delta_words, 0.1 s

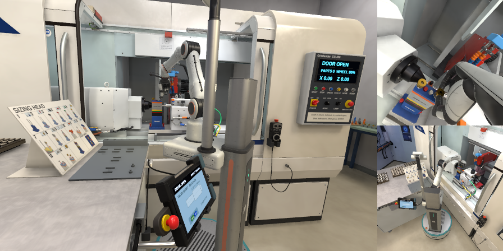R -241 100 1642, -3 100 5, -17 -5 98, 9, tips 24 44 154, 25 84 157, 9 64 88, -14 61 79, -31 59 72. Base. Camera 1273, 1 20 98, 100 -4 0

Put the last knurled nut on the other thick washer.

R down 4 close 9t501506498i501494498m500499501r500500500l500500500 B500500500
